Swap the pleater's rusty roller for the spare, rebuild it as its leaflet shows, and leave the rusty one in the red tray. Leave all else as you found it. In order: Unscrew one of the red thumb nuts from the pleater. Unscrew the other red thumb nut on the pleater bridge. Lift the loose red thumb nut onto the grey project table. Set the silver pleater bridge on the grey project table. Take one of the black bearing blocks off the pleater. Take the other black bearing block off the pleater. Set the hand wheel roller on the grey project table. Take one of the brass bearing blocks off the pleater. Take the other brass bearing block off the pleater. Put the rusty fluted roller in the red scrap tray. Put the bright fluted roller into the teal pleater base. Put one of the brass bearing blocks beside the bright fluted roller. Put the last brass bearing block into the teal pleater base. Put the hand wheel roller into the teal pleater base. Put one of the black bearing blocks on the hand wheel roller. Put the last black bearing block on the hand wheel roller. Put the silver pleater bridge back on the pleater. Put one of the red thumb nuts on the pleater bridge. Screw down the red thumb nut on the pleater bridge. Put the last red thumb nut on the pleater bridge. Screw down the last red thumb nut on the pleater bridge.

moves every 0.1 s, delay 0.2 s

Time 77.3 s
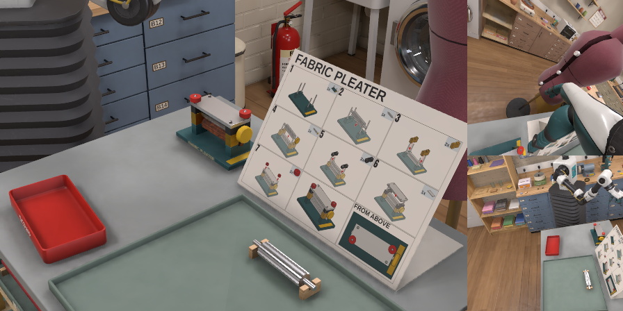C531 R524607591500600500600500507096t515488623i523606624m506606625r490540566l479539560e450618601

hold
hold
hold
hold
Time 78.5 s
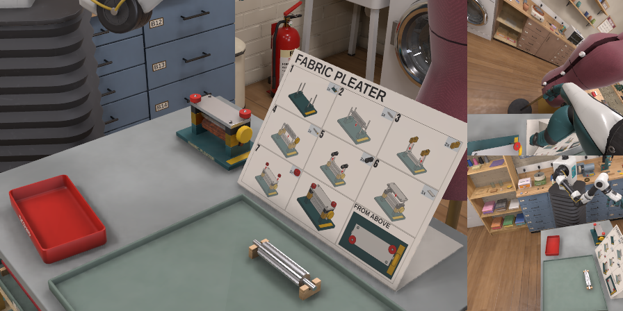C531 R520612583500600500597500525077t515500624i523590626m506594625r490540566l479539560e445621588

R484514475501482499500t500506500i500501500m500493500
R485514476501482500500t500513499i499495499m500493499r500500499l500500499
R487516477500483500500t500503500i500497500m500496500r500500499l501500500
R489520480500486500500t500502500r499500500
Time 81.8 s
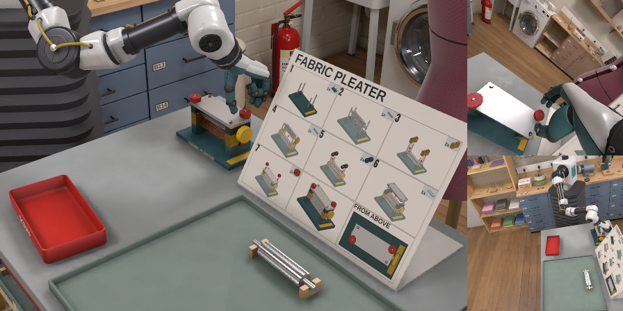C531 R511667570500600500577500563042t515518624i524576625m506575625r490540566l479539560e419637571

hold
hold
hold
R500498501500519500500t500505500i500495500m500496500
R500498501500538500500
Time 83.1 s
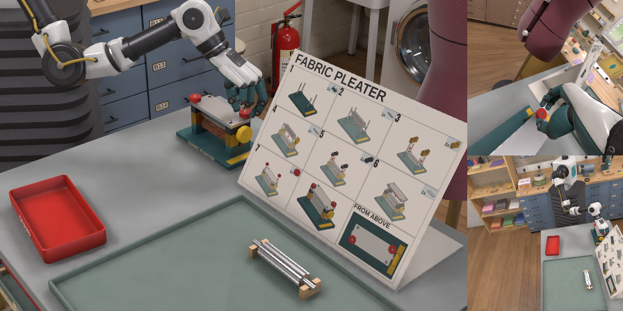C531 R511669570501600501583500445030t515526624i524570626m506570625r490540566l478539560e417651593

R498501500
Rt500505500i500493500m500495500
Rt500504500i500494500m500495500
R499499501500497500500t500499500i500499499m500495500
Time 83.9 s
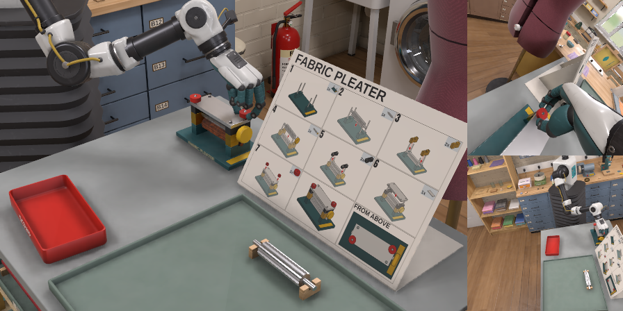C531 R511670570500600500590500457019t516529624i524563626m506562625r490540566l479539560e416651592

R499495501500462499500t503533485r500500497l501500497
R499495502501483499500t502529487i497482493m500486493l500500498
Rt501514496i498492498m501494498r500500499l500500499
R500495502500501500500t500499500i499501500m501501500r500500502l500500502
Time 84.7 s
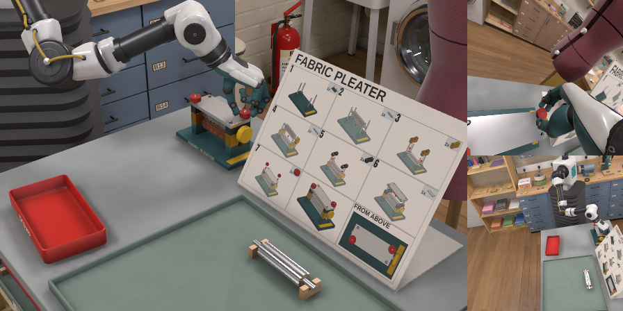C531 R511669570500600500600500503021t516529624i524565626m506565625r490540563l479539557e412645576

R500499502499546500500t499505500i500493499m500495500r500500502l500500502
R500502502499524500500t499505500i500492500m500491500
R499504500i500490500m500495500
Rt500504500m500500499
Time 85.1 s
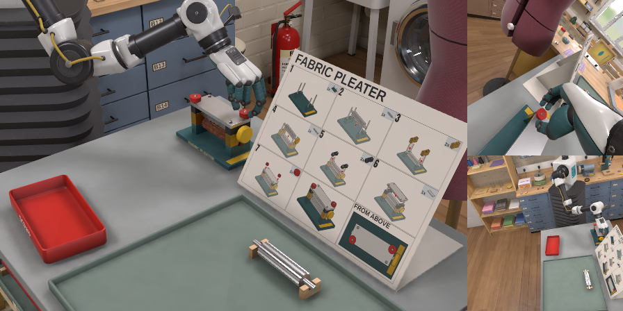C531 R511668571500600501580500439025t515527624i524567625m506566626r490540565l479539559e417651594

Rt501511497i499495498m500494497l500500499
Rt503524492i498490496m500488495r500500498l500500498
Rt504535484i496483493m499482492r500500497l501500497
R499499501500490500500t504530487i497485494m499485494
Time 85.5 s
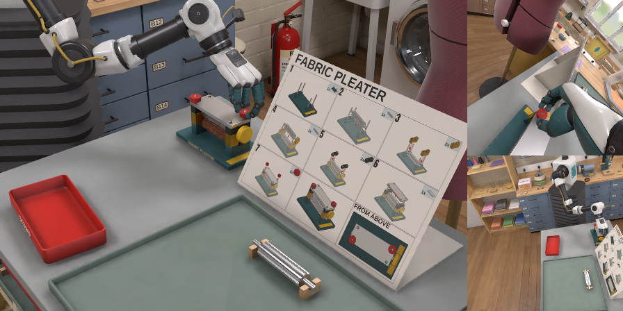C531 R511669570500600500578500438018t515530624i524563625m506564625r490540565l479539559e418651595

R498499500500469500500t502522492i498489496m500489496r500500497l501501497
R498499500500452500500t502524490i498487495m501488495r500500497
R498498500500446500500t502527489i497486495m501487495l500500498
R499497501501450500500t501528488i497485494m500486494r500500497l500500498
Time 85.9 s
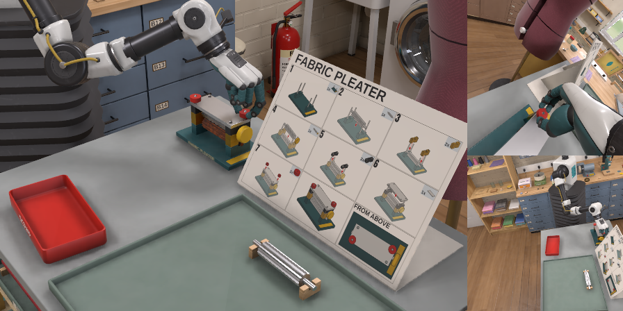C531 R511669570500600500596500473016t516532624i524563625m505563625r491540561l479540555e413650585

R499497501501469500500l500500498
Rt500519493i498489497m500490496
Rt500506498i499497499m500497499r500500501l500500501
R499496501500505500500t500499500i500502500m500501500
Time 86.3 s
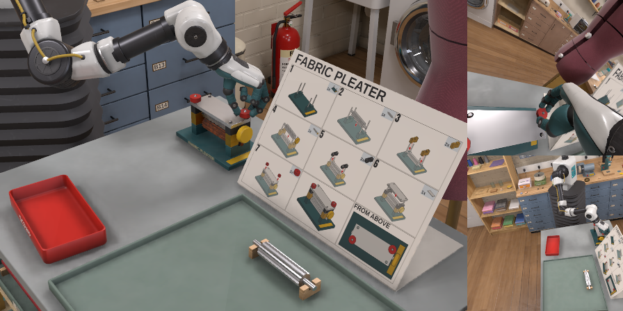C531 R511669570500600500598500520016t516532624i524563625m506563625r491540558l479540553e412644574

R499496501500524500500t500497500i500504500m500504500
R499495502500543500500t500495500i500505500m500505500r500500501
R499496502500553500500t500493500i499506500m500506500r500500502l500499502
R500497502499554500500t499502500i500497500m501497500r499501506l500499506
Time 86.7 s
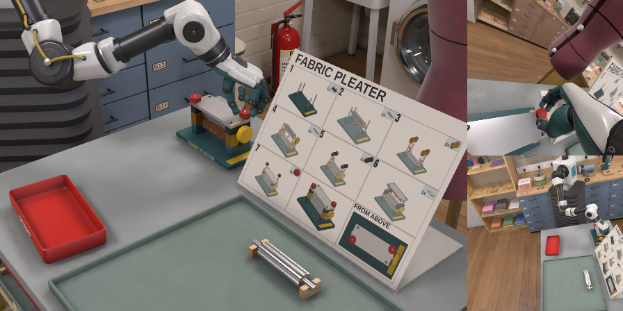C531 R511669570500600501599500486024t516528624i524567625m506567625r491540560l479540554e412648581

R500500502499538500500i500495500
R500502502499516500500i500492500
R499503500t500503501i500495500m500501500
Rt500498501i500499500m500499500
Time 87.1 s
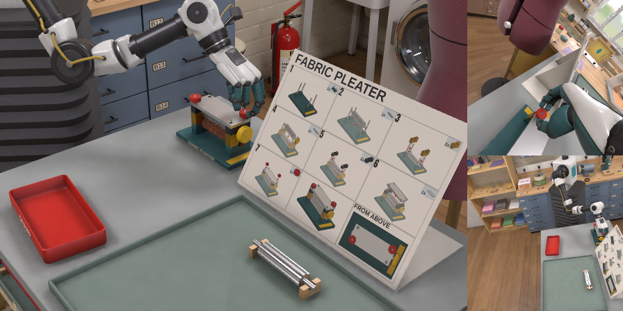C531 R511669570500600501579500438022t515529624i524565625m506566625r490540565l479539559e417651594

Rt501509497i499496498m500495498r500500499l500500499
Rt502521492i498490496m499489496r500500497l501500497
R499498502500499500500t503529488i497484494m499486494
R499498501500482500500t502522492i498487496m499489496r500500497l501501497
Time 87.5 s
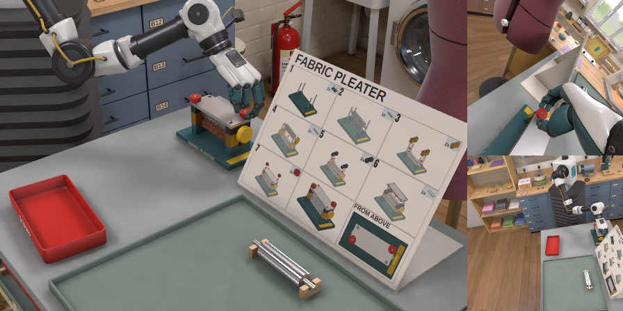C531 R511670570500600500578500438019t515530624i524564625m506564625r490540565l478539559e418651595

R499498500500460500500t503522492m500488495r500500497l501501497
R498497500500448500500t503523491i498487496
R498497500500445500500t503525490i497486495r500500497l500500498
R499496501500458499500t502525490m500488495l500500498
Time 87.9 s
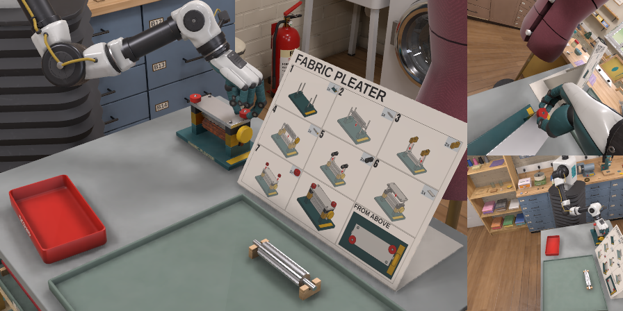C531 R511670570499600500598501481016t516532623i525563625m506563625r490540561l479540555e413649583

R499495502501479499500t501524491r500501497l500500498
Rt500513496i499493498m500494498r500500499l500500499
Rt501500500i501500500m500500499r500500502l500500501
R499495502500513499500t501498500i500502500m500502500r500500502
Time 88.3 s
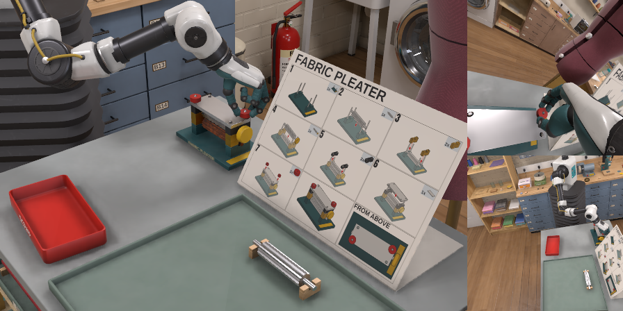C531 R511670570500600500598500520016t516532624i525563625m506563625r490541558l479540553e412644574

R499495502500533500500t501497500i500504500m500504500
R499495502500548500500t500495500i499506500m500506500r500500502l501500502
R500497502499555500500t499494500i499505500r500500503l500500503
R500499502499550500500t499504500i499495500m500496500r500500506l500499505
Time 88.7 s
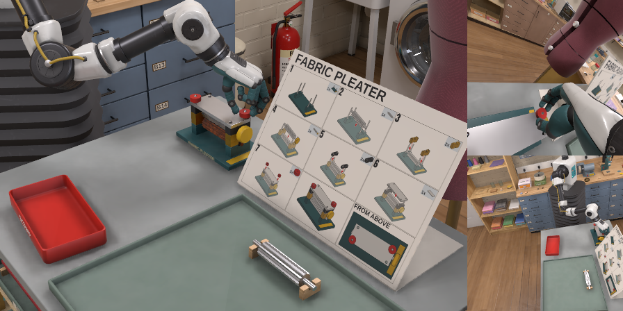C531 R511668570500600501599500489023t516528624i525566625m506566625r490540560l478540554e412646578

R500501502499529500500t499504500i499492500m500490500
R499503500i500495500m500493500
Rt500503501m500502500
R497501501500500501500t500506499i499497499m500497499r500500499
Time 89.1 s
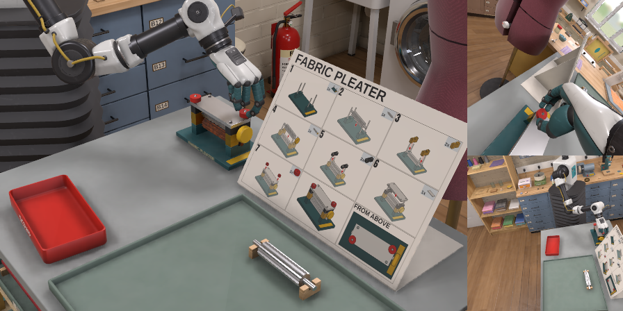C531 R511669570501600500578499438020t515529624i524564626m506564626r490540566l478539559e418651595

Rt501516495i498491497m500492497r500500497l501501498
Rt502524490i498485495m500487494
R499499501500493500500t503523491i498485495r500500497l501501497
R499499501500473500500t503517494i498488496m500491496r500500497
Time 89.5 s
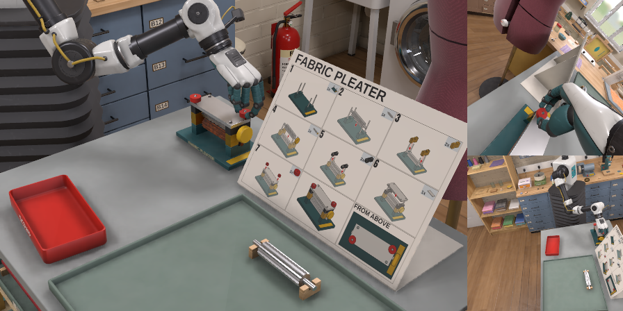C531 R511669570500600500578500437017t515532624i524564625m506563625r490540564l479540558e418652596

R499499501500454500500t502512496i498492498m500493498r500500497l500500498
R498498501500447500500t502513496r500500497l500500498
R498497501500448500500t501516495i498490497m500492497r500500497l500500498
R499497501501466500500t501517494i497488496m500491496l500501498
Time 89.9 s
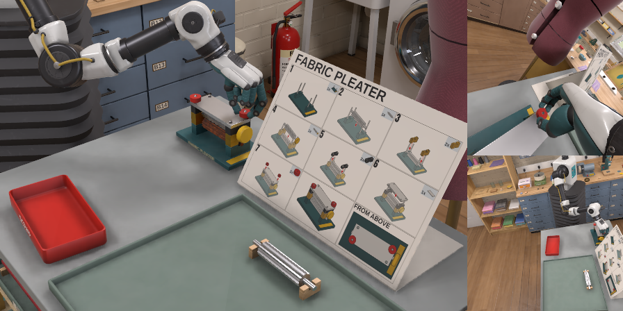C531 R511669570500600500598500479017t516531624i525563625m506563625r490540561l479540555e413650586

R499497502501486500500t501514496i498490497m500493497r500500498
Rt500505498i499497499m500498499r500501500l501500500
R499497502500503499500t500499500i500501500m500501500r500500501l500499501
R499496502500521500500t500497500i500504500m500503500
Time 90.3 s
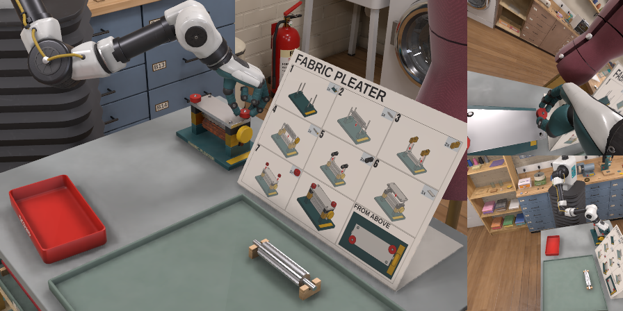C531 R511669570500600500598500520018t516531624i524563625m506563625r490541558l479541553e412644574

R499495502500540500500t500496500i500505500m500505500
R499496502500552500500t500494500i500506500m500506500r500500502l500500502
R499497502500556500500t500498500i500501500m500502500r500499505l501499506
R500499502499542500500t499504501i499495500m500496500r500500506
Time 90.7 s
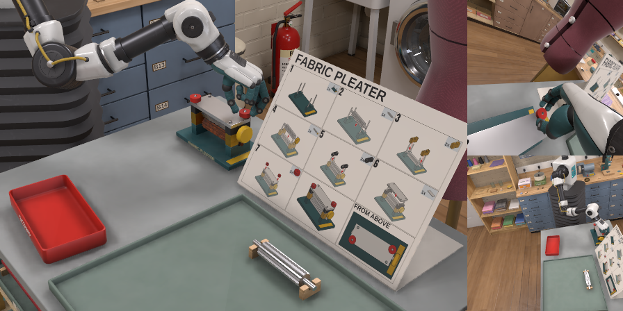C531 R511668570500600501596500471028t516526624i524569625m506568625r491540560l478540555e413649585

R500502501499521500500t500507501i499492500m500492500
R499502500t500504499i499498499m500498499l500501500
Rt501509497i499497498m500497498r499501498l500500498
Rt501515494i499494497m500495497r500500497l500500497
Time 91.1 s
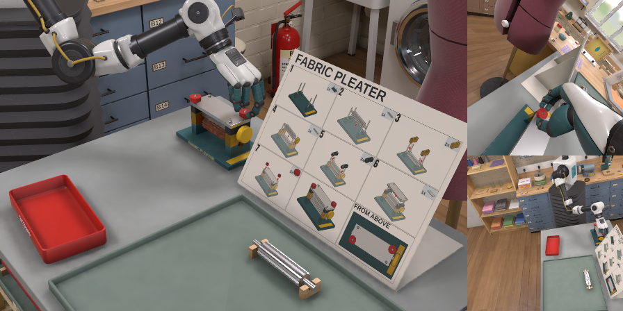C531 R511669570500600501578500437021t515530625i524565626m506565626r491540566l479539560e418651595

R499499501i499493498m500494497r500500497l501500497
Rt501514496i499491498m500492498r500500497
R499498500500486500500r500500497l501501498
R499498500500463500500r500500497l500500498
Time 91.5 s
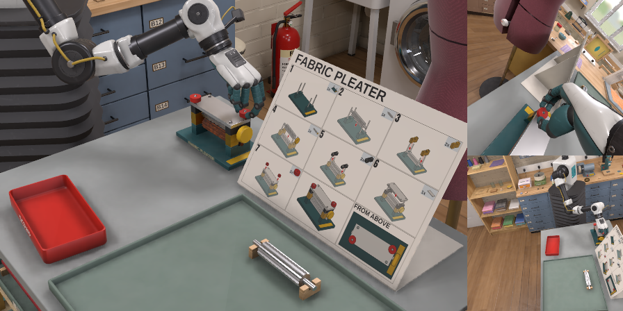C531 R511670571500600500578500437018t515532623i523565624m506565624r490540563l479539557e418652596

R499498500500449500500t501515495r500500497l500500498
R498498501500445500500l500500498
R499497501500454499500r500501497l500501498
R499497501501475499500
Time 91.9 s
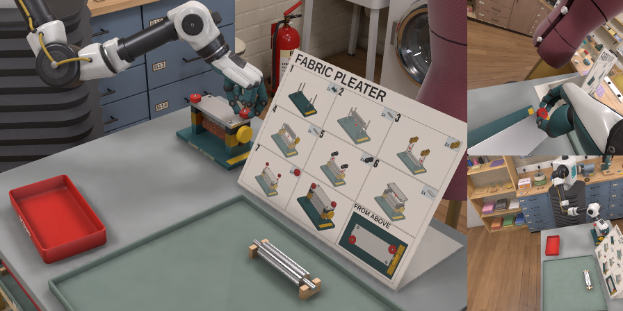C531 R511669570499600500600501498018t516532623i524564625m506564625r491540559l479540554e412647579

Rt500509498i499495499m500496499r500500499
Rt500502500i500499500m500499500r500499501l500499501
R499496502500508500500t500498500i500502500m500502500
R499496502500528500500t500497500i500504500m500504500r500500501
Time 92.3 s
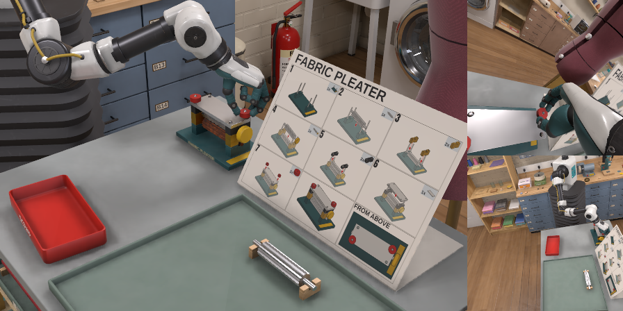C531 R511669570500600500598500519018t517531624i524565625m506564625r491541557l479541552e412644574

R499495502500546500500t500497500m500504500
R499496502499554500500m500503500
R500498502499552500500t499503500i500495500m500496500r499500508l500499506
R500501503499534500500i500491500
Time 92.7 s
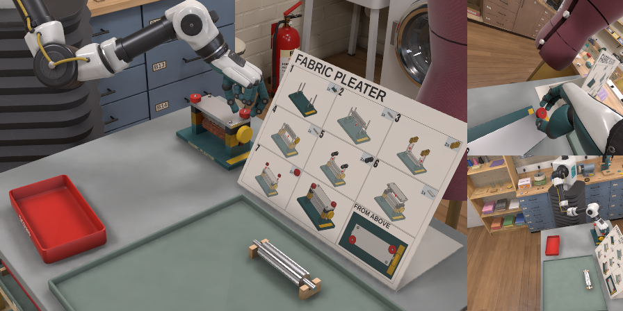C531 R511668570500600501593500463026t516528624i524569625m506569625r491540558l478540553e414650587

R500503501i500496500
Rt499502501i500502500m501501500
Rt500503499i499498499m500498499
Rt501511497i499493498m500495498r500500497l501501498
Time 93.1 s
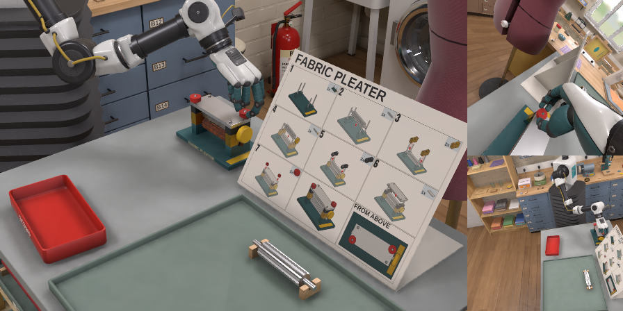C531 R511669570501600500578499437021t515529624i524565625m506565625r490540566l478539559e418651595

Rt502517494i498488497m500491497
R499499502500497500500t502517494r500500497l501501497
R499499501500477500500t502518494i498489497m500492497r500500497
R499499501500456500500l501500498
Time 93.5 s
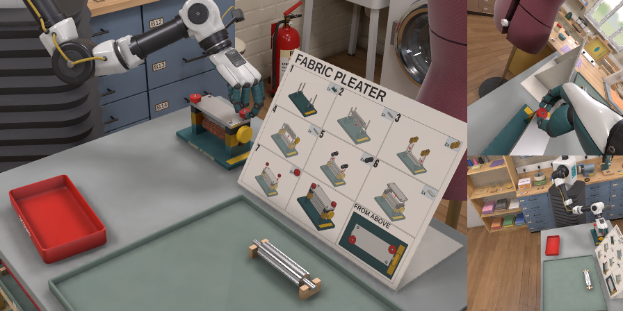C531 R511669570500600500579500439017t515532624i524564625m506564624r490540563l479540557e417652595

R498498501500447500500r500500497l500500498
R498497501500446500500l500500498
R499497501501462500500r500501497l500500498
R499497502501483500500t501515495m500493498r500500498
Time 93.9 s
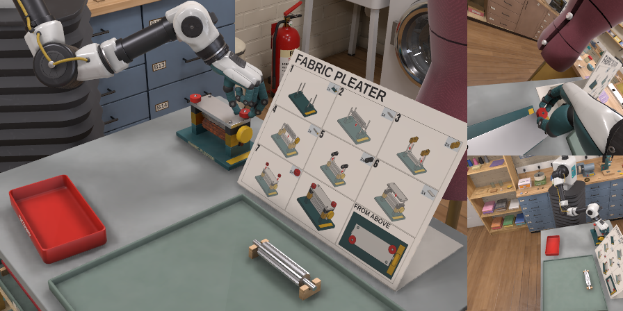C531 R511669570500600499600500495017t516532624i524564625m506564625r490540560l479540555e412648582

Rt500507498i499495499m500497499r500500499
R499497502500501500500t500499500i500501500m500501500r500500502l500500501
R499496502500516500500t500498500i500503500m500503500
R499495502500537500500t500496500i500505500m500505500r500500501
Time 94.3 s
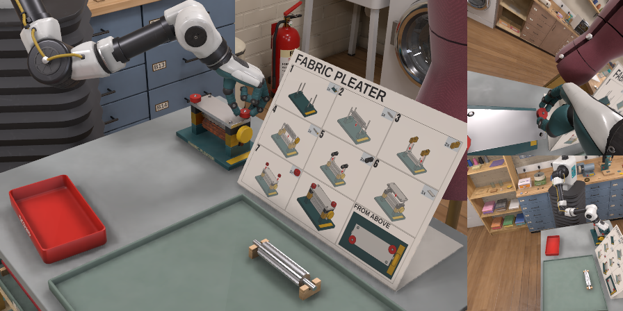C531 R511669570500600500598500520018t515531624i524564626m506564625r490540559l479540553e412644574

R499495502500551499500t500495500i500505500m500505500r500500502l500500502
R500497502500555500500t500495500l501499502
R500499502499546500500t500504501i500494500m500493501r500500506l501499505
R500501502499525500500t500504501m500489501
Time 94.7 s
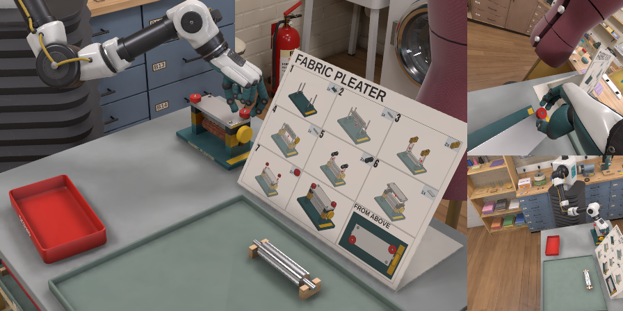C531 R511668570500600501590501456030t515525624i524570626m506570625r490540562l478539556e415651589

R499502500t500505500m500495500r500500503
Rt500506500i500499500m500501499
Rt500507498i499496499m500495498
Rt501514496i498492498m500490497r500500497l500501498
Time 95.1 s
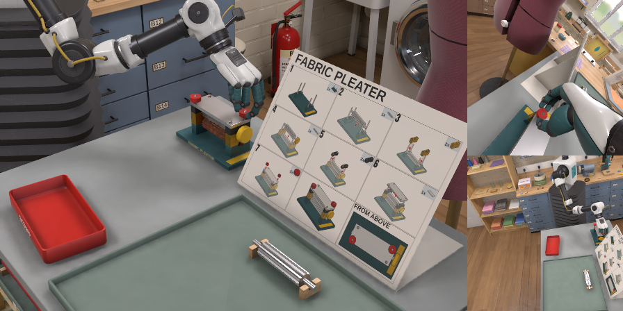C531 R511669570500600501578500437021t515529625i524564626m506565626r490540566l479539559e418651595

Rt502519493i498487496m499486495l501500497
R499499501499490500500r500500497l501500497
R499499501500468500500m500489495r500500497l501500497
R498499501500451500500m500490496r500500497
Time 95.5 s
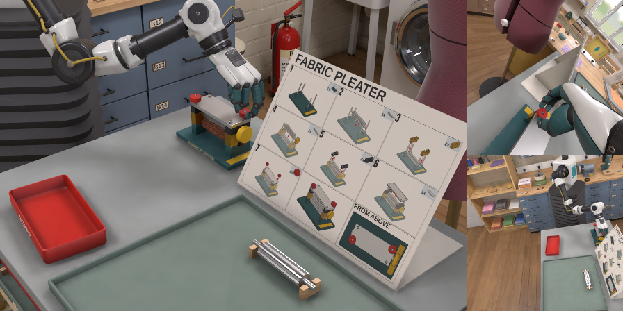C531 R511669570500600500579500439017t515532624i524564626m506563626r490540564l479539557e418651595

R498498501500446500500r500500497l500500498
R499497501500451500500t500518493r500500497l500500498
R499497502501470500500
R499497502t499513496i498492497m500493497
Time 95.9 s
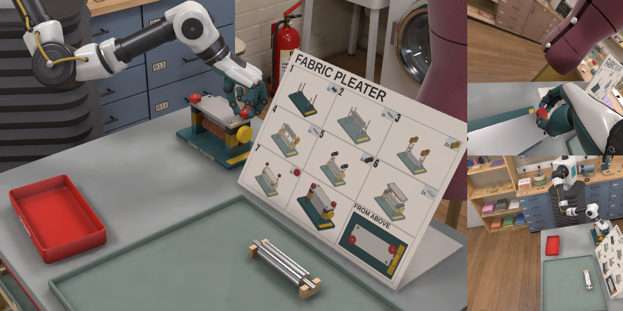C531 R511669570500600499599500510016t517532624i525563625m505563625r490540560l479539554e412645576

Rt500504499i500498499m500498499r500500501l500500501
R499496502500505499500t501499500i500502500m500501500
R499496502500524500500t501497500i500504500m500503500
R499495502500543500500t500495500i500505500m500506500r500500501
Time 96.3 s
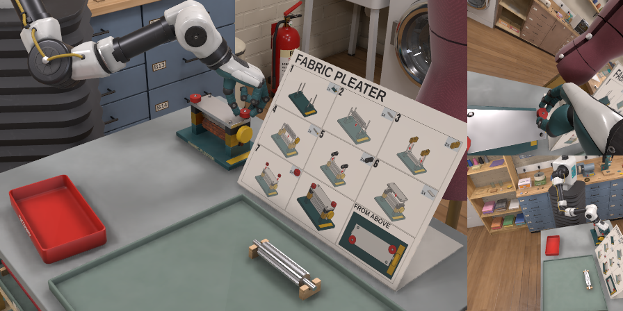C531 R511669570500600500598500519018t516531624i525564625m505563626r491540559l479539554e412644574

R499495502500554500500t500493500i499506500m501507499r500500502l500500502
R500496502499555500500t498503500i499496500m501496499r499500506l500500505
R500499502499539500500t499505500i499495500m501495500
R500502501t499505500m500490500
